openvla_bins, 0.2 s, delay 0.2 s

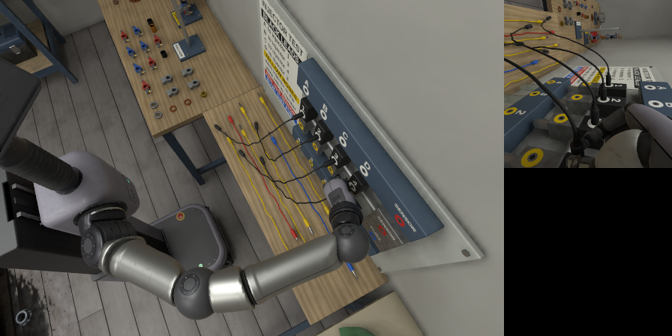R 223 55 708, 57 -4 82, -47 -84 28, 3, tips 13 29 104, 13 51 106, 6 38 54, -8 36 48. Base. Camera 1819, -8 -38 -92

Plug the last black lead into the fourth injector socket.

128 128 128 146 119 131 0 128 130 128 128 126 128 128 128 128 128 129 127 128 128 128
